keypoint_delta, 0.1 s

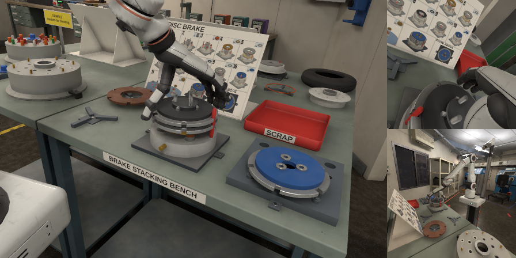R -9 288 657, 0 100 0, 81 0 58, 136, tips 22 -37 163, 30 171 162, 6 172 162, -18 172 157, -41 168 129. Base. Camera 1264, 3 46 89, 100 -7 0

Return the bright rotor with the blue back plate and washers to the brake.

R500492499500499500500499501t500498499i500500500m500501500r500500500l500501500 B500500500
